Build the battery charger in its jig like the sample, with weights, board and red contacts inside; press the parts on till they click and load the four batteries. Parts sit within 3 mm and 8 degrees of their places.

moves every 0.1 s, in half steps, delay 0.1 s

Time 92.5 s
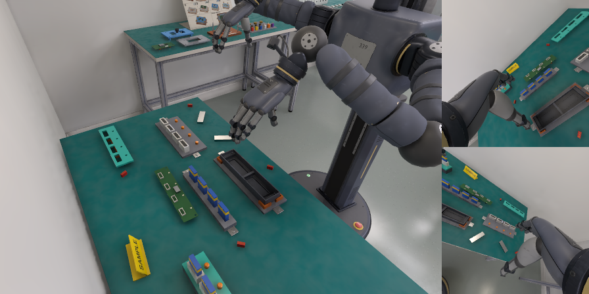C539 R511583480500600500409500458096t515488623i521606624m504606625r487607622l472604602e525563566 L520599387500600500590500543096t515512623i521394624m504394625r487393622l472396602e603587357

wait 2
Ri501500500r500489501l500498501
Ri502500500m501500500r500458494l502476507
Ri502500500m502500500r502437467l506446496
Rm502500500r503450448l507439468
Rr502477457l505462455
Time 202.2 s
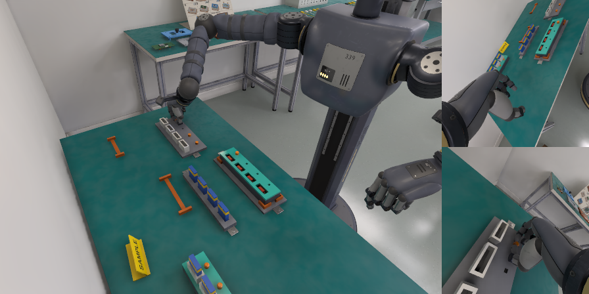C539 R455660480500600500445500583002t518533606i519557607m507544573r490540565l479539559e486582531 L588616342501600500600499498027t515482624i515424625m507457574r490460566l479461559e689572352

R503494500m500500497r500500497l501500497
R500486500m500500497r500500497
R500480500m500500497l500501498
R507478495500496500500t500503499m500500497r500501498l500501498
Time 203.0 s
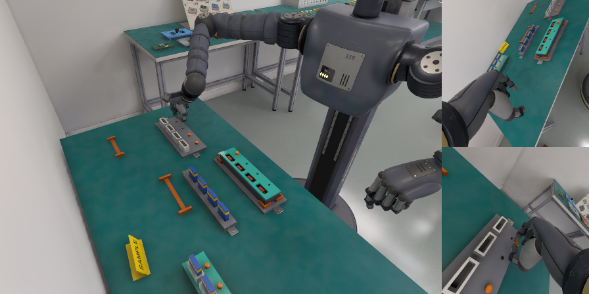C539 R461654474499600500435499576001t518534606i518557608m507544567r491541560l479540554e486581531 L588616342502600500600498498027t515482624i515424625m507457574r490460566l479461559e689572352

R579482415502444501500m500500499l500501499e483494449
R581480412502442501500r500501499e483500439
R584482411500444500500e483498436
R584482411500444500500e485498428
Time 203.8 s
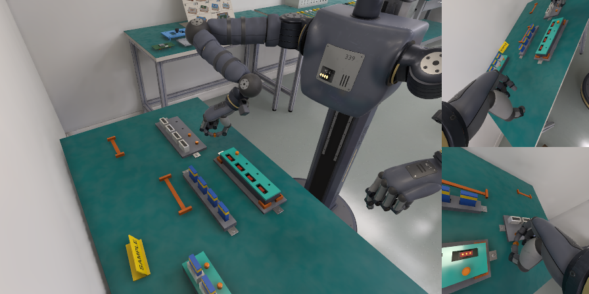C539 R497645436496600500400496499001t518534606i519557608m507544566r490542558l478541553e480579502 L588616342502600500600498498027t515482624i515424625m507457574r490460566l479461559e689573352

R583482413499444502500i500497499r500500501l500499501e506488414
R576494418499448502500t500502499m500500501
R567516429500454500500m500500502
R552532444498464499500r500500501l501500501
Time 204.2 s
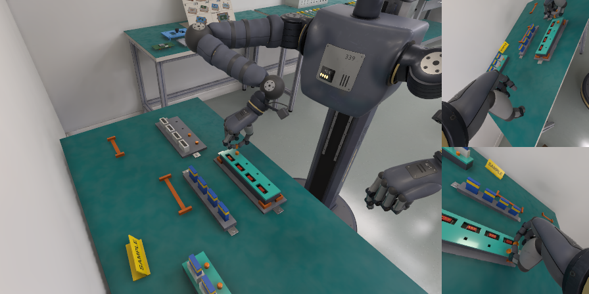C539 R514643417495600499409495459001t518534606i518557608m507544566r490542559l478540554e481577483 L588616342502600500600498498027t515482624i515424625m507457574r490460566l479461559e689573352

R532536464497476500500
R517528483498486499500t501503499i501496498
R507514495m500500499r500500499
Rl500500499
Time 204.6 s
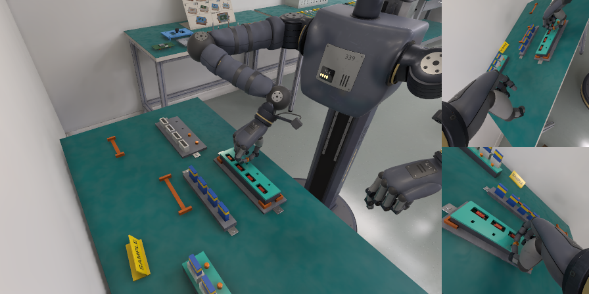C539 R521650410496600497417495445001t518534606i519557608m507544568r490542560l479540554e484582475 L588616342501600500600499498027t515482624i515424625m507457574r490460566l479461559e689573352

R499500502
hold
Rm500500499
Rr500500499
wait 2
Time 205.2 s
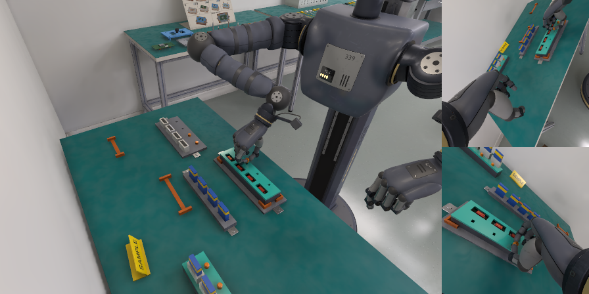C539 R521650410496600497417495445001t518534606i519556608m507544566r490542559l479540553e484582475 L588616342501600500600499498027t515482624i515424625m507457574r490460566l479461559e689573352

R500504500e501494496
R500508500
R500510500
R500510500
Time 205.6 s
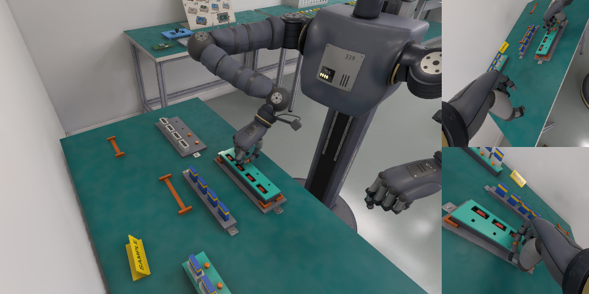C539 R521651410496600497417495445001t518534606i519556608m507544566r490542558l479540553e484582475 L588616342501600500600499498027t515482624i515424625m507457574r490460566l479461559e689573352

R500506500
R501504498
R500502500
R497500500
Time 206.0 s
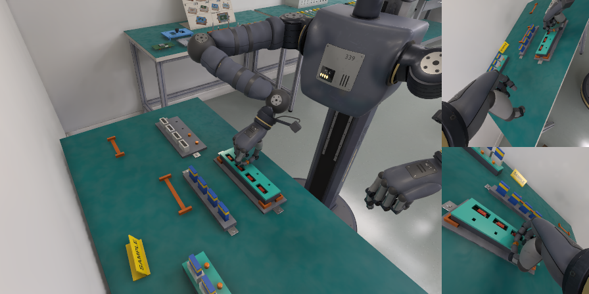C539 R521652410496600497417495445001t518534606i519557608m507544566r490542558l479540553e484583474 L588616342502600500600498498027t515482624i515424625m507457574r490460566l479461559e689573352

R497500503
hold
R502500504
R503500503
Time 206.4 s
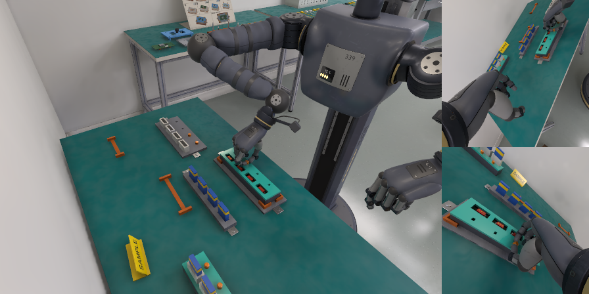C539 R521652410496600497417495445001t518534606i519556608m507544566r490542558l479540553e484583475 L588616342501600500600499498027t515482624i515424625m507457574r490460566l479461559e689573352

hold
R500500500
hold
R500500500
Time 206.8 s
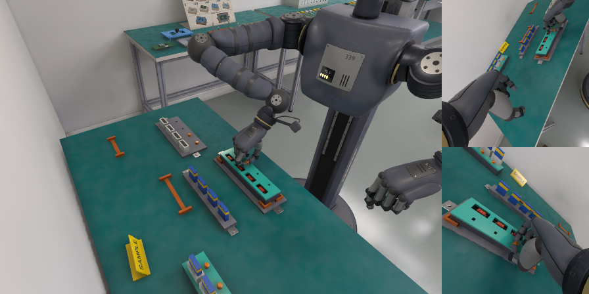C539 R521653410496600497417495445001t518534606i519557608m507544566r490542558l479540553e484583475 L588616342501600500600499498027t515482624i515424625m507457574r490460566l479461559e689573352

hold
hold
R500498500t499502499i500498499
Rt499500500i500499500
R500498500t500498500i500502500
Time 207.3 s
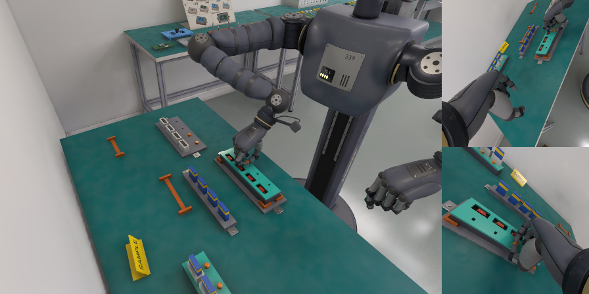C539 R521652410496600497417495445001t518534606i519557608m507544566r490542558l479540553e484583475 L588616342501600500600499498027t515482624i515424625m507457574r490460566l479461559e689573352

R500496500t501497500i500503500
R500484500t501495501i500504499
R499474502499502502500t500496500i499506500m500500502r500500502l500500502
R491476508500508500500t499499500i499505500m500499505
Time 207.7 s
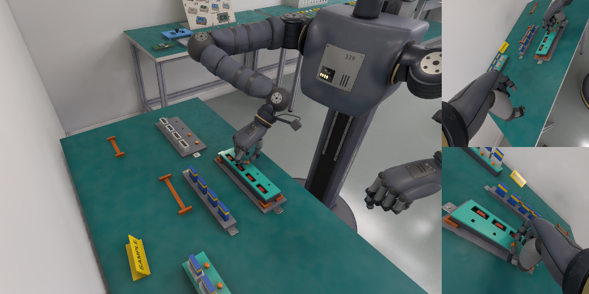C539 R521650410496600497417495445007t519530607i519560608m507544566r490542558l479540553e484582475 L588616342502600500600499498027t515482624i515424625m507457574r490460566l479461559e689573352

R483484517501516498500m499500506
R466486531500530500500m499500505r500500502l500500502e493490520
R449488546500544500500m500500504
R441492555501552498500m500500502r500500502
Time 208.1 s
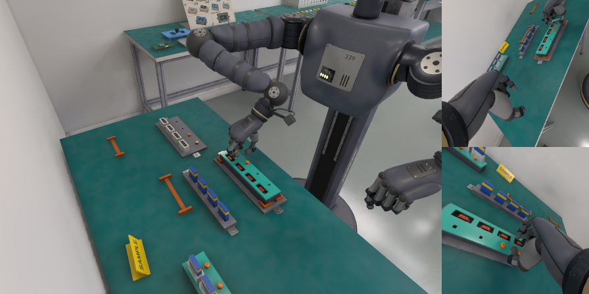C539 R515646415495600498408495460009t518530607i518565608m506543572r490542561l478540556e483580478 L588616342501600500600499498027t515482624i515424625m507457574r490460566l479461559e689573352

R439496558501556498500r500500502l500500502
R436504558501558498500m500500501e493502543
R436512558501558498500r500500502e494488539
R436516558501558498500e494488542
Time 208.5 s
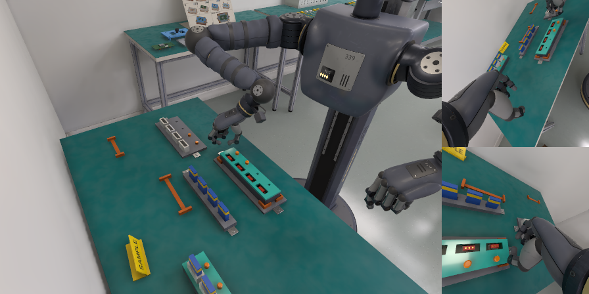C539 R501646428497600500400497502009t518530607i518565608m506543574r490542564l478540558e481581488 L588616342501600500600499498027t515482624i515424625m507457574r490460566l479461559e689573352

R436516558501558498500r500499501l501499501e496502546
R437516560501558498500r500499501e497506547
R437516560498556499500
R436516558498556499500r500499501
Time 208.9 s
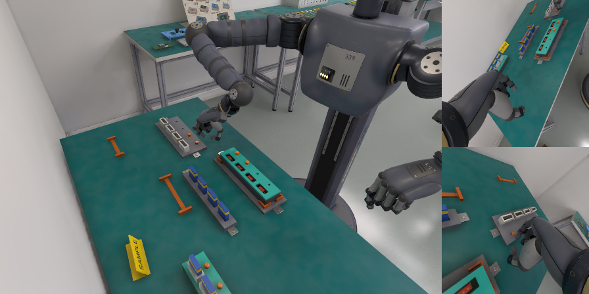C539 R487650441499600501411499545009t518530607i518565608m506543574r490541565l479539559e480580498 L588616342501600500600499498027t515482624i515424625m507457574r490460566l479461559e689572352

R439518558501556498500
R445516550500550500500
R454516543500542500500
R467514530500530500500e502500517
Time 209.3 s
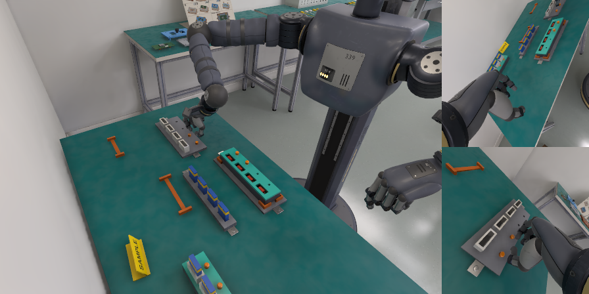C539 R475654453500600500435500576009t518530607i518565608m506543574r490540566l479539559e480583508 L588616342501600500600499498027t515482624i515424625m507457574r490460566l479461559e689572352

R482516519500518500500
R491520508
R497524503500502500500
R500520500
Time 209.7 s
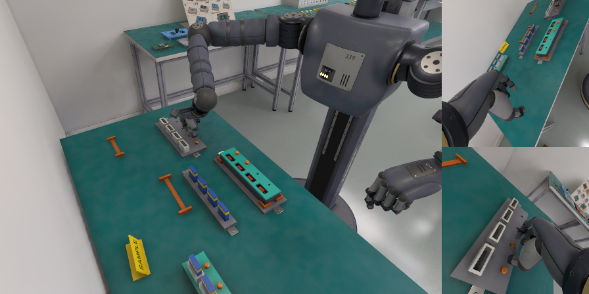C539 R471658456500600500445500583009t518530607i518565608m506543574r490540566l479539559e481584510 L588616342501600500600499498027t515482624i515424625m507457574r490460566l479461559e689572352

R500516500
hold
hold
hold
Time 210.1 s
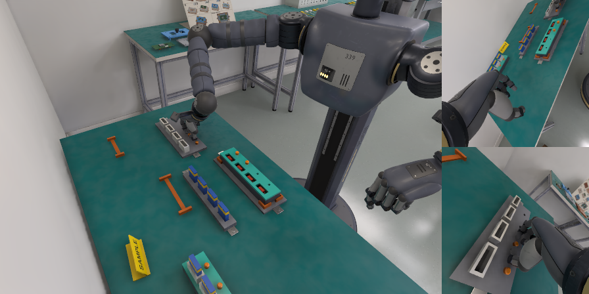C539 R471660456500600500445500583009t518530607i518565608m506543574r490540566l479539559e481586509 L588616342501600500600499498027t515482624i515424625m507457574r490460566l479461559e689572352

hold
Ri500499500
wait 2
Rt500505500i501495500
hold
Ri501495500
Ri500495500
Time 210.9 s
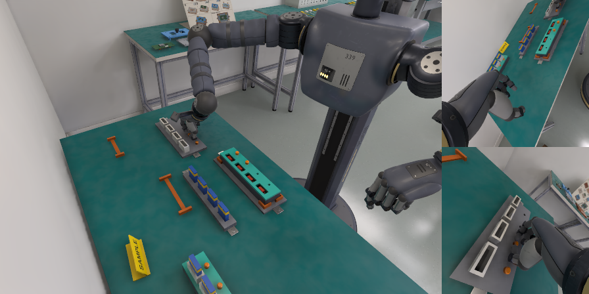C539 R471660456500600500445500583003t518534607i519560608m506543574r490540566l479539559e481585509 L588616342501600500600499498027t515482624i515424625m507457574r490460566l479461559e689572352

Rt500502500i500495500
Rt500499499i500499499
Rt500501498i500498498m500500497r500501498l500500498
R500502500r500500497
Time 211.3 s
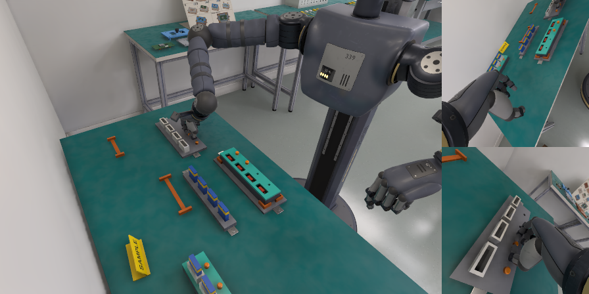C539 R471660456500600500445500583002t517533607i518557608m506543574r490540566l479539559e481585509 L588616342501600500600499498027t515482624i515424625m507457574r490460566l479461559e689572352

R500498500t501504498i501496498m500500497l501500497
R500492500i501496499m500500497r500500497
R500486500t500503499m500500497r500500497l500500498
R500482500m500500497r500500497l500500498
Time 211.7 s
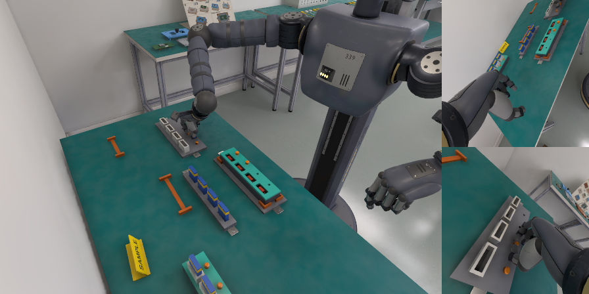C539 R471659456500600500445500583001t518534606i519557608m506543570r490540562l479539556e481585510 L588616342502600500600498498027t515482624i515424625m507457574r490460566l479461559e689572352

R505478497500496500500m500500497r500501497l500501498
R513474487500490500500
R528472469500478500500
R549472450502462501500m500501498r499501499l500501499e495488462
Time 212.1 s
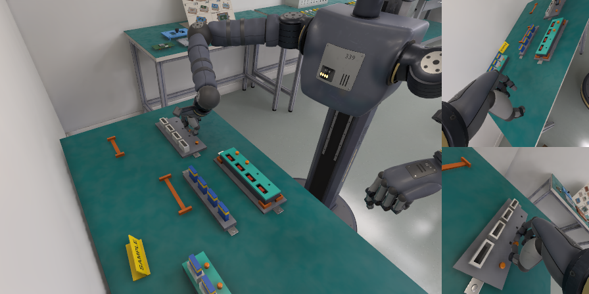C539 R473654454500600500440500580001t517534606i519557608m507543567r491541559l479540554e481584510 L588616342502600500600498498027t515482624i515424625m507457574r490460566l479461559e689572352

R564474436502450501500e495484446
R570476428502444501500
R574478427502442501500e499474429
R574478427500444503500e502466426
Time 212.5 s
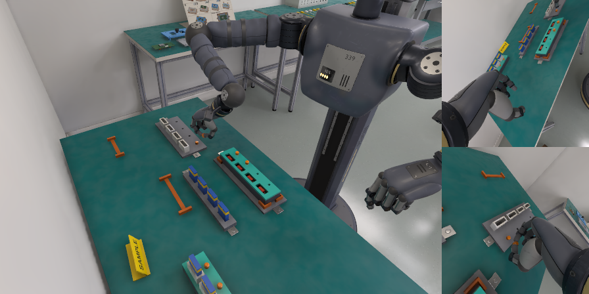C539 R487649440499600501414498551001t517534606i519557608m507544565r490542558l478541553e480581499 L588616342502600500600498498027t515482624i515424625m507457574r490460566l479461559e689573352

R573476428499444502500e506472427
R573476428500442500500e511476434
R573482428500442500500e516480430
R573492428499444502500
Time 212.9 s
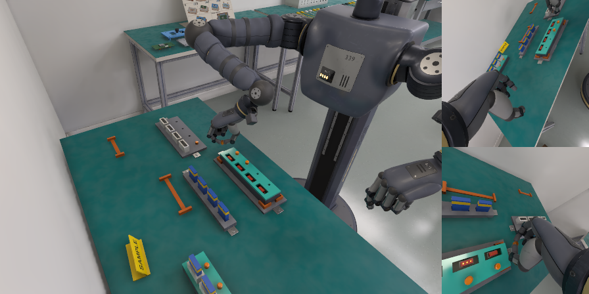C539 R503644424497600500401497510001t517534606i519557608m507544565r490542558l478541553e481574483 L588617342501600500600499498027t515482624i515424625m507457574r490460566l479461559e689573352

R573500428499442502500
R573504428500442500500
R568508431499446502500e525494442
R560520441499454502500
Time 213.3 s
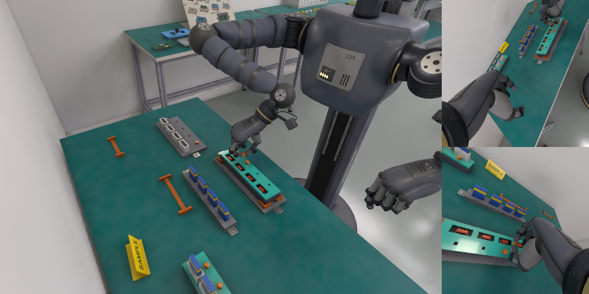C539 R519644408496600499406496467001t517534606i519557608m507544565r490542558l478541553e486573468 L588616342502600500600498498027t515482624i515424625m507457574r490460566l479461559e689572352

R544526456497464500500
R529530472498476499500
R514524486498488499500
hold
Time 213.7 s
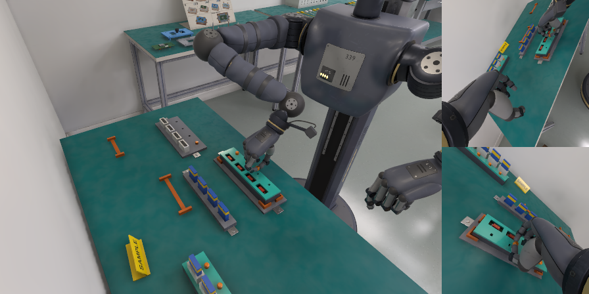C539 R528649399495600498416495445001t517534606i519557608m507544565r490542558l478541553e490575460 L588616342501600500600499498027t515482624i515424625m507457574r490460566l479461559e689572352

hold
hold
hold
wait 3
R500504500
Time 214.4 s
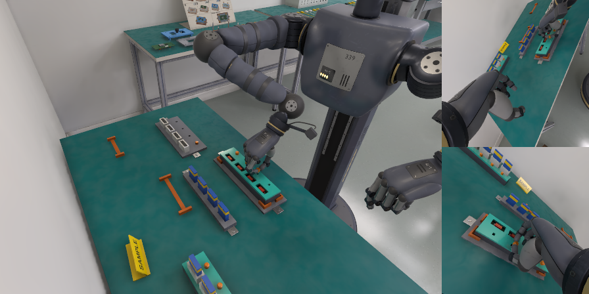C539 R528650399496600497417495445001t517534606i519557608m507544565r490542558l478541553e490576459 L588616342501600500600499498027t515482624i515424625m507457574r490460566l479461559e689572352

R500508500
R500510500
R500510500
R501508498
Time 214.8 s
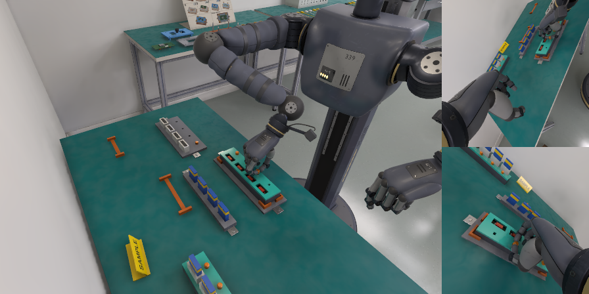C539 R528652399496600497417495445001t517534606i519557608m507544565r490542558l478541553e490577459 L588616342501600500600499498027t515482624i515424625m507457574r490460566l479461559e689572352

Rt501502499i500496497
R498502499
R497500500
R497500503
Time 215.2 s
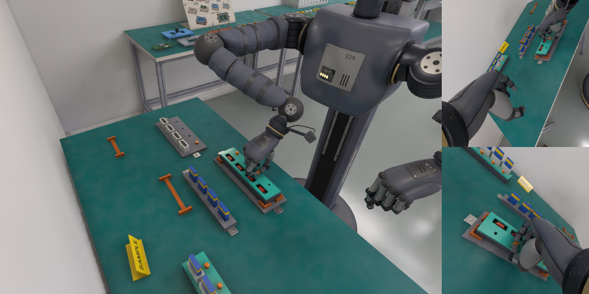C539 R528653399496600497417495445001t518534606i518557608m507544565r490542558l478541553e490578459 L588616342501600500600499498027t515482624i515424625m507457574r490460566l479461559e689572352

R499500504502500501500
R502500501
R503500500
hold
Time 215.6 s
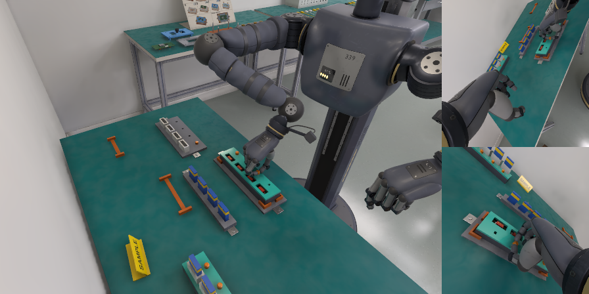C539 R528653399495600498417495445001t519534606i519557608m507544565r490542558l478541553e491578459 L588616342501600500600499498027t515482624i515424625m507457574r490460566l479461559e689572352

R500500500
hold
hold
hold
R500498500t500501500i501498499
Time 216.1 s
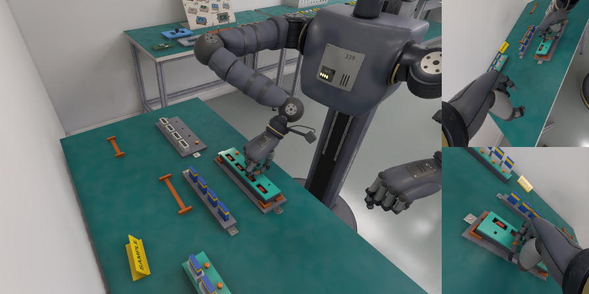C539 R528653399495600498417495445001t518534606i519557608m507544565r490542558l478541553e491578459 L588616342501600500600499498027t515482624i515424625m507457574r490460566l479461559e689572352

R500496500t500501500i500499500
Rt500498500i500502500
R500496500t500497501i499503500
R500486500t500496500i499504499
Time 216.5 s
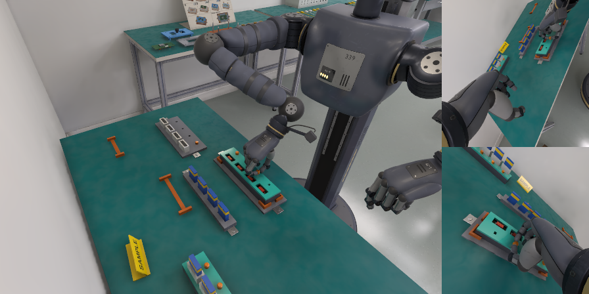C539 R528652399495600498417495445003t518533607i518558608m507544565r490542558l478541553e491577459 L588616342501600500600499498027t515482624i515424625m507457574r490460566l479461559e689572352

R499476502t500496500i499505500m500500501r500500501l500500501e497482503
R492478509500506500500t499499499m500499505r500499504l500498503e496480507
R483482517500516500500m500500506r500499504l500499504
R466486531501532498500i500501500m500500506r500499504l500500503
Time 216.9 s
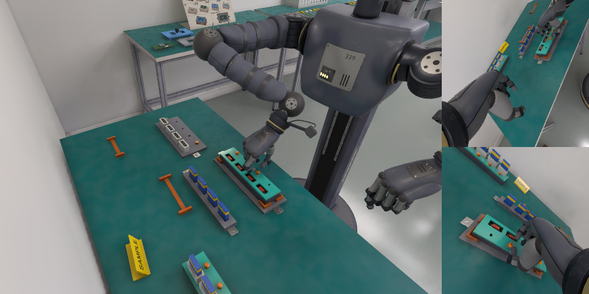C539 R527648400495600498415495448009t518529606i518563608m507544568r490541561l478540555e490574460 L588617342502600500600498498027t515482624i515424625m507457574r490460566l479461559e689572352

R450488544500546497500m500500504r500500504l501500502
R440494554500552497500m500500502r500500502e481504541
R436498558501556498500m500500502r500500502l500500501e482504540
R436500558501558498500l500500501e484506541
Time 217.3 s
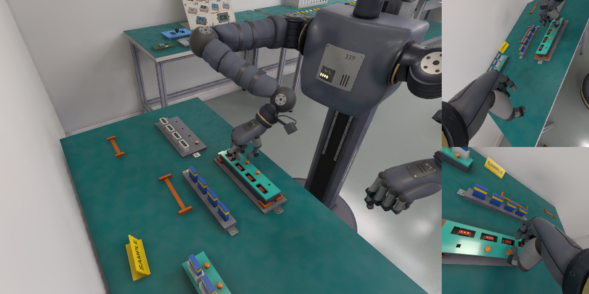C539 R516646410497600499402496480009t518530606i518564608m507544573r490540565l479540558e487575467 L588616342501600500600499498027t515482624i515424625m507457574r490460566l479461559e689573352

R439500558501558498500e485494540 Le498502499
R437500557501558498500e487482541
R437500557500556500500e488488542
R436508558500556500500l500499501
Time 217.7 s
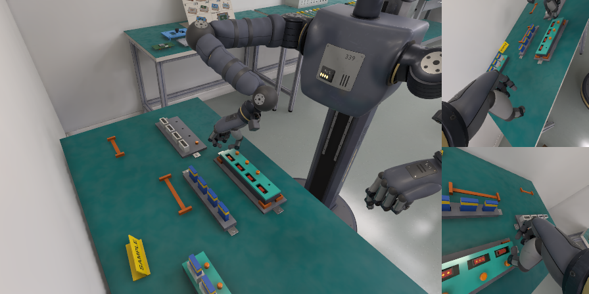C539 R502646423498600500403498524009t518530606i518564608m507544574r490540566l478540559e483574476 L588617342501600500600499498027t515482624i515424625m507457574r490460566l479461559e689573352

R436518558501558498500
R437524560500558497500l501499501
R439524558498556499500
R445524550500550500500e495510540
